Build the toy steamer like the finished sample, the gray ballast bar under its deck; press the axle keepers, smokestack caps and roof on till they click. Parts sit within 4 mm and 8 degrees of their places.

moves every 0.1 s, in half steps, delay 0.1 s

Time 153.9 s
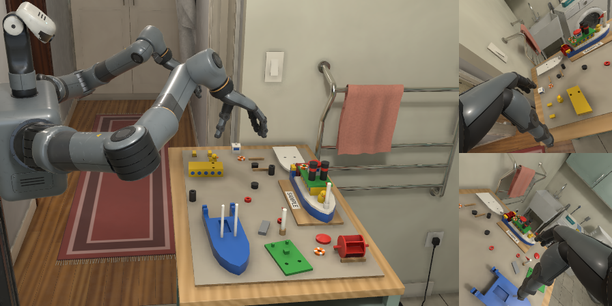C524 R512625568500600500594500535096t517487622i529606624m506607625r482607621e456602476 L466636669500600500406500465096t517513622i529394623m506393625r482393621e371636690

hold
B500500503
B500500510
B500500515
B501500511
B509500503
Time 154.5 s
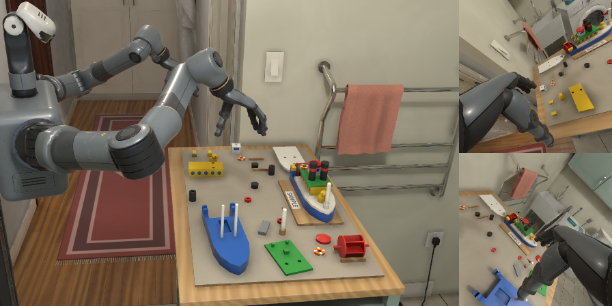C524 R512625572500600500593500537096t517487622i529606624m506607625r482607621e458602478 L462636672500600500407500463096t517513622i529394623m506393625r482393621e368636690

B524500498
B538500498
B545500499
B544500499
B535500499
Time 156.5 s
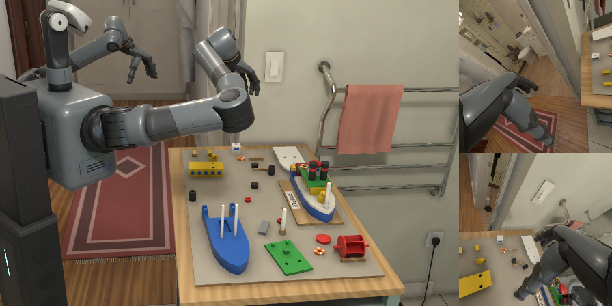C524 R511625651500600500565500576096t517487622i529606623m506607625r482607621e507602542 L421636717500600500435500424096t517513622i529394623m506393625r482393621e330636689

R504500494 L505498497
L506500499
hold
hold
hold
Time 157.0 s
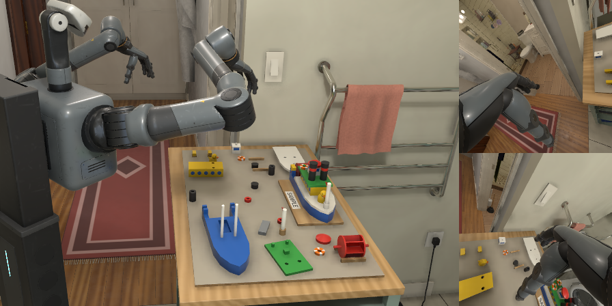C524 R511626652500600500564500577096t517487622i529606623m506607625r482607621e508602545 L420636717500600500436500423096t517513622i529394623m506393625r482393621e327636688

hold
hold
hold
hold
Rr501490501
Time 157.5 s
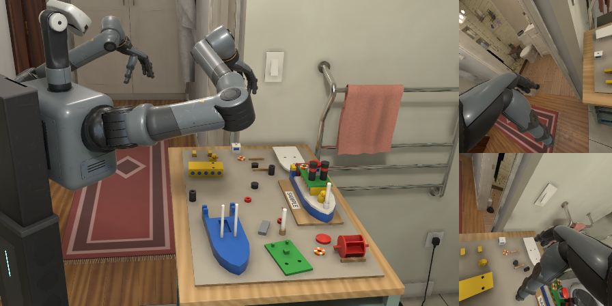C524 R511625652500600500564500577096t517487622i529606623m506607625r482607621e508602545 L420636717500600500436500423096t517513622i529394623m506393625r482393621e328636688

Rr504458495
Rr505437468
Rr503450449
Rr501479455
hold
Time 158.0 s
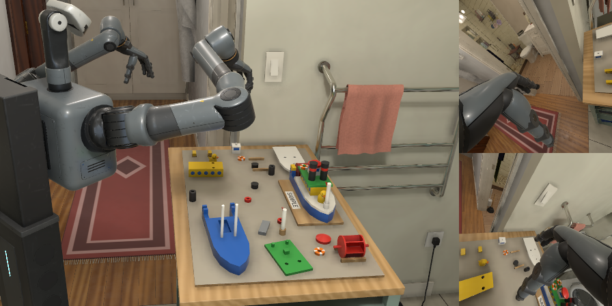C524 R511625652500600500564500577096t517487622i529606623m506607625r487540580e508602545 L420636717500600500436500423096t517513622i529394623m506393625r482393621e327636688

Rr500500493
Rr500500498
R503508487500492500500t500506502i499494501m500494500r500500499
R508524467500480500500t500511502i499489501m500488500
R515534450500470500500t500512501i499489500m500488500
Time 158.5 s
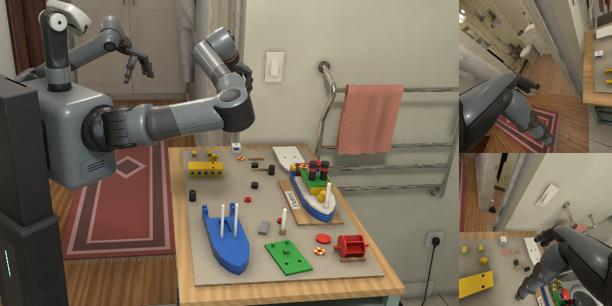C524 R511627650500600500560500580096t517490623i529601625m506603625r487540567e508602543 L420636717500600500436500423096t517513622i529394623m506393625r482393621e327636688

R516538443500466500500t500512500i499488500m500488500
R517538440500464500500t500510500i499488500m500488500
R516540443501464502500t500511500i499487500m500488500
R514540444501464502500t500513500i499488500m500488500
R514538444500464500500t500511500i499488500m500488500
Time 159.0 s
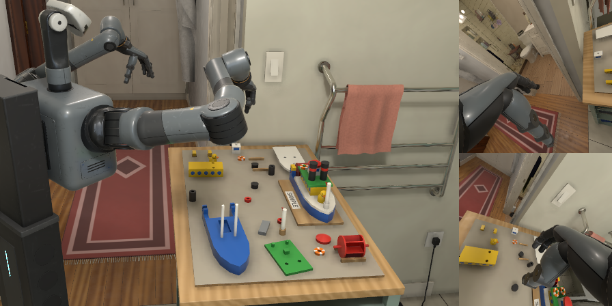C524 R515638634500600501531499595057t517509624i527581625m506583625r487540567e502601523 L420636717500600500436500423096t517513622i529394623m506393625r482393621e328636688

R514538444498464501500t500510500i499490500m500488500
R516540443498464501500t500509500i500495500m500495500
R516540443500464500500t500499500i500499500
R516540443500464500500t500509498i499493499m500494498r500500498
R516540443499464498500t500502500i500499500m500497500r500500499
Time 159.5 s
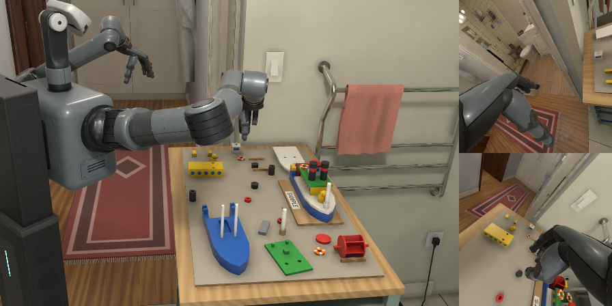C524 R519649619500600501497499600034t517520624i526570625m506572625r487540567e493597511 L420636717500600500436500423096t517513622i529394623m506393625r482393621e327636688

R516540443497464499500t500508498i500497499m500497499
R514540444498464501500t501516496i500493498m500493498r500501498
R514540444500464500500t500499500i500502500m500501500r500500501
R514540444500464500500
R516540443498462501500
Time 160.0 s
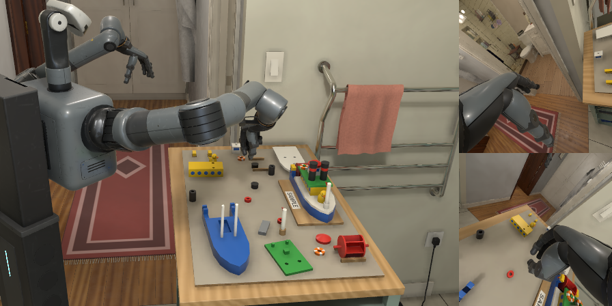C524 R523660603500600501464499593019t517531622i525566624m506566623r487540566e490596507 L420636717500600500436500423096t517513622i529394623m506393625r482393621e327636688

R516540443498462501500m500502501
R516540443500464500500
R516542443499464498500
R514540444499464498500
R514540444498464501500
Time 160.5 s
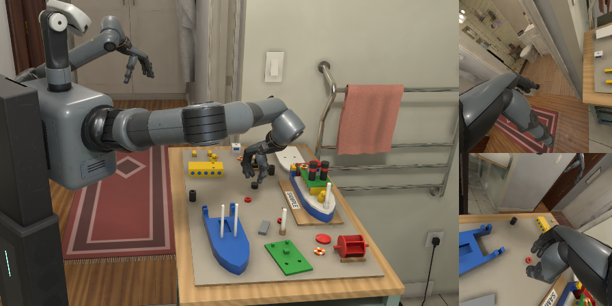C524 R527671587500600501434499575028t517525623i526569624m506569625r487540567e491597508 L420636717500600500436500423096t517513622i529394623m506393625r482393621e327636688

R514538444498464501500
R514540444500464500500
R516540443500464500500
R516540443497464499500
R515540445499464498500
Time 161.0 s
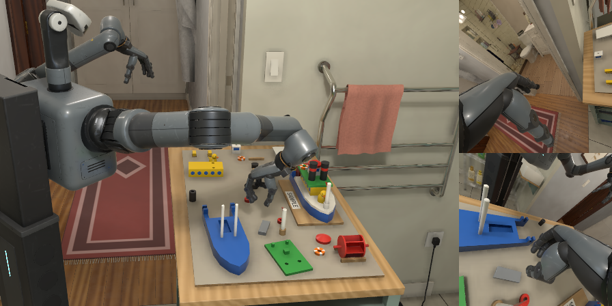C524 R531682571499600501412499548028t517525623i526569624m506569625r487540567e494601510 L420636717500600500436500423096t517513622i529394623m506393625r482393621e327636688

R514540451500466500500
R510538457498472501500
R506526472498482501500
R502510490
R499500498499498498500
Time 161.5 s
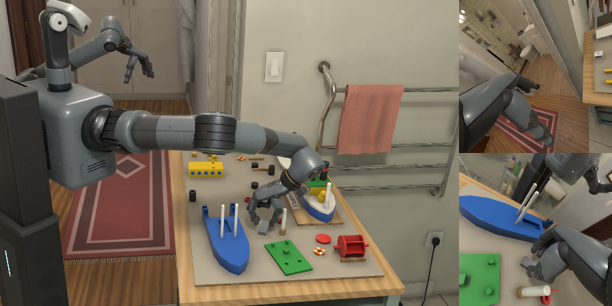C524 R534692560499600501403499525028t517525623i526569624m506569625r487540567e497605512 L420636717500600500436500423096t517513622i529394623m506393625r482393621e327636688

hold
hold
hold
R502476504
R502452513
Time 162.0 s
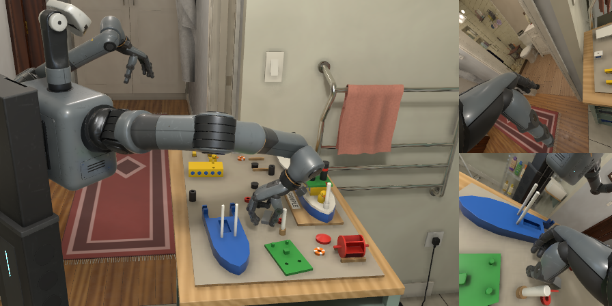C524 R534691560500600500403500524028t517525623i526569624m506569625r487540567e497605512 L420636717500600500436500423096t517513622i529394623m506393625r482393621e327636688

R504444536502502499500
R507456559
R510496564
R509540558501502502500e528526538
R506556535
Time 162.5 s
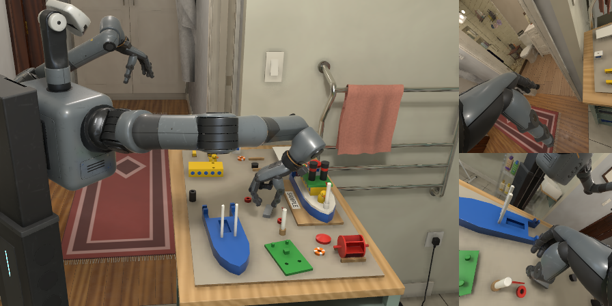C524 R536683573500600501403499525028t517525623i526569624m506569625r487540567e499605514 L420636717500600500436500423096t517513622i529394623m506393625r482393621e327636688

R502548513
R497528499
hold
R500500500
hold
